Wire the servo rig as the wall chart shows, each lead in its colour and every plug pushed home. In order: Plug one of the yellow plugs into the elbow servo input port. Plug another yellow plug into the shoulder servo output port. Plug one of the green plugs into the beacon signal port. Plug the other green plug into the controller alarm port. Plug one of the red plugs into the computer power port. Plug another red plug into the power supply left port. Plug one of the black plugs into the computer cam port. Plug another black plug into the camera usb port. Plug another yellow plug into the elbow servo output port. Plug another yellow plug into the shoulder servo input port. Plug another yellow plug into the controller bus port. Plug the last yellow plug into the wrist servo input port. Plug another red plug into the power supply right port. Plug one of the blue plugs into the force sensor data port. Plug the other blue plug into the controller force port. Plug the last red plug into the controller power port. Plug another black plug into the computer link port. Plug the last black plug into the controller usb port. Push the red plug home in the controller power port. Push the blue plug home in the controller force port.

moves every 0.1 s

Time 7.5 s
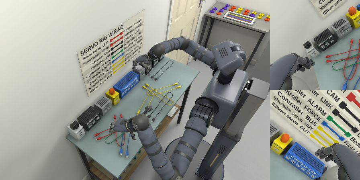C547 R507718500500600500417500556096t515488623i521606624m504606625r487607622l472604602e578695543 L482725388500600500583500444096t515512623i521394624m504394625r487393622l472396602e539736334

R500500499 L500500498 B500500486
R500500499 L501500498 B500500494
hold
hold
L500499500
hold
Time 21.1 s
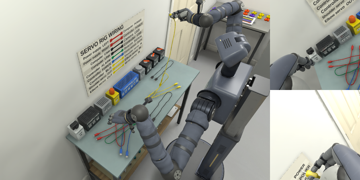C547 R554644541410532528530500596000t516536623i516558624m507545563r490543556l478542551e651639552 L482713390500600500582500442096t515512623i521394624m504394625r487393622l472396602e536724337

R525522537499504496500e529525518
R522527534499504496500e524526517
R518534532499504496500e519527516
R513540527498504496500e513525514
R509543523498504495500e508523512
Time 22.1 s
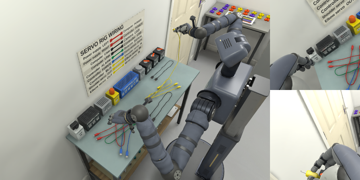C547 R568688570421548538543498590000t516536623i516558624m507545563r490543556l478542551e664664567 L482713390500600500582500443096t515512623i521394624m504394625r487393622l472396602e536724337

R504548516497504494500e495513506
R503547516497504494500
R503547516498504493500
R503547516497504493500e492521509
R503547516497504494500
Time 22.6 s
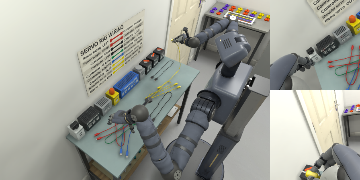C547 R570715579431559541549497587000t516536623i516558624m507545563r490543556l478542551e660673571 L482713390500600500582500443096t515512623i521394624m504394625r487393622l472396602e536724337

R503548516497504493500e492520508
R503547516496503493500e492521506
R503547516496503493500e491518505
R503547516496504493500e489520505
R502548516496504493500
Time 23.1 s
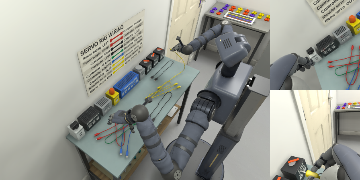C547 R572742588442570541555496584000t516536623i516558624m507545563r490543556l478542551e655684575 L482713390500600500582500443096t515512623i521394624m504394625r487393622l472396602e536724337

R502548517496503492500
R501546518496503492500e485517503
R499545520495504492500e485519503
R495544523495504492500t504525489
R491542525496503493500
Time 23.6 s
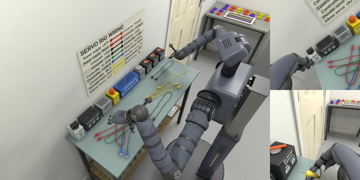C547 R572768599456581538560494580000t516536623i516558624m507545563r490543556l478542551e645694576 L482713390500600500582500443096t515512623i521394624m504394625r487393622l472396602e536724337

R488536526
R486528525499500499500
R487518520
R490509513500500500500
R494502506
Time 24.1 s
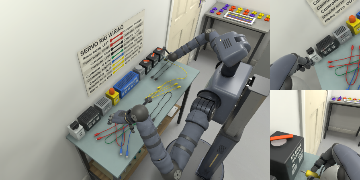C547 R566782611460584537560494580000t516536623i516558624m507545563r490543556l478542551e635700576 L482713390500600500582500442096t515512623i521394624m504394625r487393622l472396602e536724337

R498500502
hold
hold
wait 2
R500499499
hold
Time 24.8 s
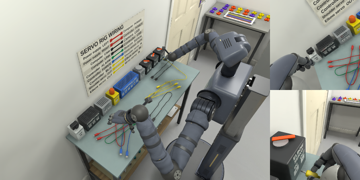C547 R565782611460584537560494580000t516536623i516558624m507545563r490543556l478542551e634700576 L482713390500600500582500443096t515512623i521394624m504394625r487393622l472396602e536724337

R501499500
hold
hold
R498500501498498498500
R496499502497497496500
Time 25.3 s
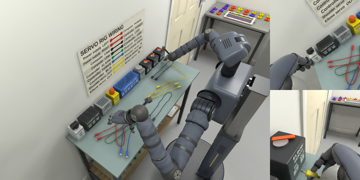C547 R565782611461585535559494580000t516536623i516558624m507545563r490543556l478542551e634700576 L482713390500600500582500443096t515512623i521394624m504394625r487393622l472396602e536724337

R496499503498498497500
R497500503
R497500502
R497499502
R497499502
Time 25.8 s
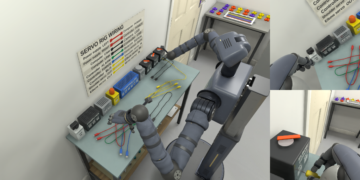C547 R563782613462586533558494581000t516536623i516558624m507545563r490543556l478542551e633699576 L482713390500600500582500443096t515512623i521394624m504394625r487393622l472396602e536724337

R497500502
hold
hold
hold
R498500501500502500500
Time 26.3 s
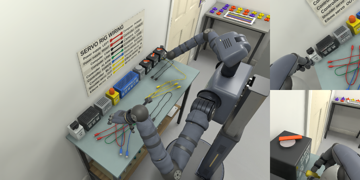C547 R562782613462586533558494581000t516536623i516558624m507545563r490543556l478542551e632699575 L482713390500600500582500442096t515512623i521394624m504394625r487393622l472396602e536724337

R496500502500505500500
R494500502500506500500
R494500503500506500500
R494500503500505500500
R494500504500504500500
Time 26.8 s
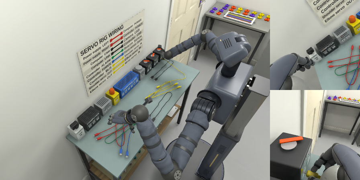C547 R561782614466587537566494575000t514536623i516558624m507545563r490543556l478542551e627700574 L482713390500600500582500442096t515512623i521394624m504394625r487393622l472396602e536724337

R494500505
R492500505
R492501505
R493501504
R494501504
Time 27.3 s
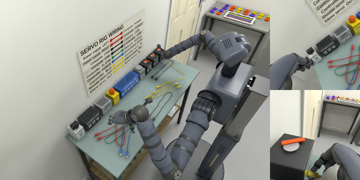C547 R559782615467587537567494574000t513537623i516558624m507545563r490543556l478542551e625701574 L482713390500600500582500442096t515512623i521394624m504394625r487393622l472396602e536724337

R493501505
hold
Rt509524489
R497501503501496501500
R500501501501492501500
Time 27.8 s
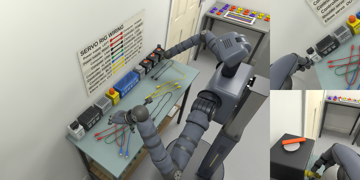C547 R559782615465586536564494576000t513537623i516558624m507545563r490543556l478542551e626701574 L482713390500600500582500442096t515512623i521394624m504394625r487393622l472396602e536724337

R501501501500491500500
R502500500500493500500e509494502
R502500499500496500500
R501500500 L499500501
R501500500
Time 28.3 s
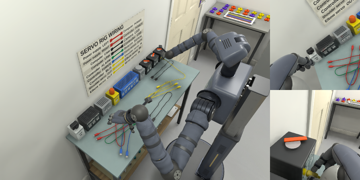C547 R560782615463587533557494582000t516536623i516558624m507545563r490543556l478542551e630699575 L481713390500600500582500443096t515512623i521394624m504394625r487393622l472396602e536724337

hold
hold
hold
Rt502513495i502487495
R500500501t499500500i500500501
Rt500499500i500502500
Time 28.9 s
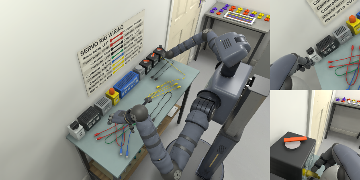C547 R560782615463587533557494582002t516535623i516558624m507545563r490543556l478542551e630699575 L481713390500600500582500443096t515512623i521394624m504394625r487393622l472396602e536724337

R500498499t501498500i500502500 L501500499
R504490496
R508480492
R506478488498505498500t500498500m500500502r500499501l500499501
R500481485495511495500t499497501i499502501m500498504r500500503l500500503
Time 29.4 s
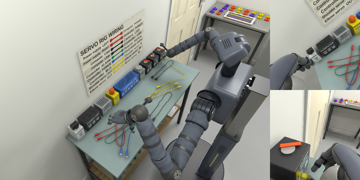C547 R563775612464587533560494580005t517533623i516560624m507545563r490543556l478542551e633696576 L482713390500600500582500442096t515512623i521394624m504394625r487393622l472396602e536724337

R493489478492517492500i499503501m500499507r500499504l501498505 L499500500
R489496471490522490500t499498501m500500504r500499503l500499503
R487499467488525490500m500500503r500498506l501497504
R488499465486525491500i500501500m500500502
R489500465485525492500r500499505l501499503
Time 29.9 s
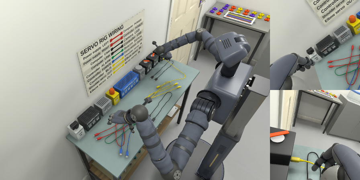C547 R559772596491597524586495551009t516530624i515564625m507543570r490541564l479538557e614696571 L481713390500600500582500443096t515512623i521394624m504394625r487393622l472396602e536724337

R489500466485526493500m500500502r500500502
R489501466484526495500m500500502e468505483 Le500499500
R490501467483525497500m500500502r500500501l500501501e474500485
R491500467484525499500m500500502e480501488
R492500467484525500500m499500502e487505492
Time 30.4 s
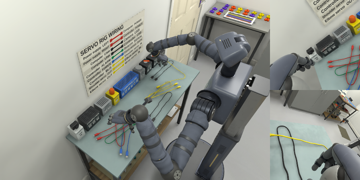C547 R554773576504600494600496506009t515530624i515564625m507543572r490540566l479539559e599699562 L481713390500600500582500443096t515512623i521394624m504394625r487393622l472396602e536723337

R492500468484525502500m499501502e495506497
R493500468484525503500e503506502
R493500468484526505500e513508508
R494502467485526507500
R495502467485525508500
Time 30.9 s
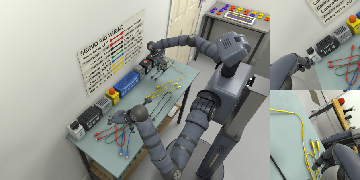C547 R549773557487594467591498459009t515530624i515564625m506544574r490540566l478539559e602703565 L482713390500600500582500442096t515512623i521394624m504394625r487393622l472396602e536724337

R495502466486525509500
R495505466487526511500
R496507467488525512500
R497509472490522511500
R497511477493518510500
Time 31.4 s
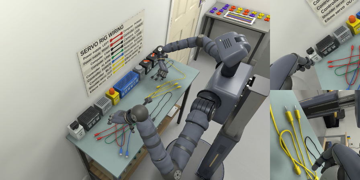C547 R545775538454579461564499423009t515530624i515564625m506544574r490540566l478539559e622710572 L482713390500600500582500442096t515512623i521394624m504394625r487393622l472396602e536724337

R497512482496512507500
R498511486498506504500
R499507492
R500503497
hold
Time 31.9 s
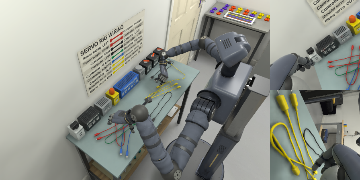C547 R543779532444575464555500416009t515530624i515564625m506544574r490540566l478539559e627714573 L481713390500600500582500443096t515512623i521394624m504394625r487393622l472396602e536724337

hold
R502510500
R504520501
R503521501
R502517501
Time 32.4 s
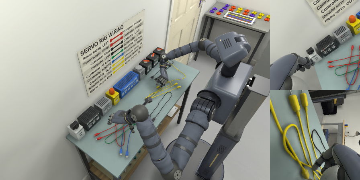C547 R544787533444574463555500416009t515530624i515564625m506544574r490540566l478539559e626717572 L482713390500600500582500442096t515512623i521394624m504394625r487393622l472396602e536724337

R501512500500499500500
R501508500
R500504499500500500500
hold
R500502500
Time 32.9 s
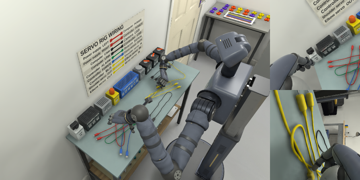C547 R545790532444574463555500417009t515530624i515564625m506544574r490540566l478539559e626719571 L482713390500600500582500442096t515512623i521394624m504394625r487393622l472396602e536724337

hold
hold
Rt499505500i500496500
R500501500
hold
Rt500504500i501494500
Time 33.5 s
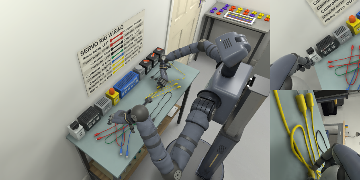C547 R545789532444574463555500417004t515534624i515562626m506544574r490540566l478539559e626719571 L482713390500600500582500443096t515512623i521394624m504394625r487393622l472396602e536724337

Rt501504500
Rt500504500i501493500
Rt501508498i502489497m500500499r500500499
Rt502520492i504477491m500500497r500500497l500500498
Rt504531486i507467484l501500497
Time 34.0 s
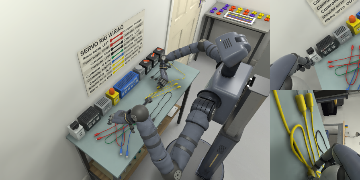C547 R545789532444574463555500417000t515537624i515560626m506544573r490540565l478539558e626719571 L482713390500600500582500443096t515512623i521394624m504394625r487393622l472396602e536724337

Rt504532485i507466483m500500497r500500497
Rm500500497r500500497l501501497
Rm500500497r500500497
R499501501m500500497r500500497l500500498
R499498501m500500497r500500497l500500498
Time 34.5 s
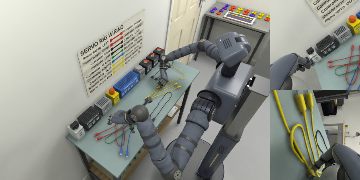C547 R545789532444574463555500417000t515538624i516559626m506544569r490540560l479540555e626719571 L482713390500600500582500443096t515512623i521394624m504394625r487393622l472396602e536724337

R499493501
R500486500m500500497r500501497l500501498
R501483500
R500489500m500500497l500501498
R500497500
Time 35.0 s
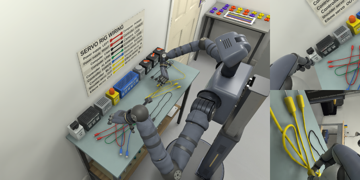C547 R545783532444574463555500417000t515538624i516559626m506545565r490541557l478541552e627716572 L482713390500600500582500443096t515512623i521394624m504394625r487393622l472396602e536724337

Rm500501497r500501499l500501499
hold
R501497502500501500500
R502487506500503500500r499501499
R503475511500506500500
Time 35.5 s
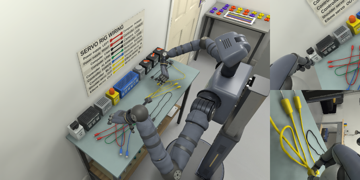C547 R545780534443574465552500415000t515538624i516559626m506546562r490542556l478542551e629715573 L481713390500600500582500442096t515512623i521394624m504394625r487393622l472396602e536724337

R506464516500512500500
R507457519500517501500
R507455520500518501500
R508456522500518501500
R508458526500519501500
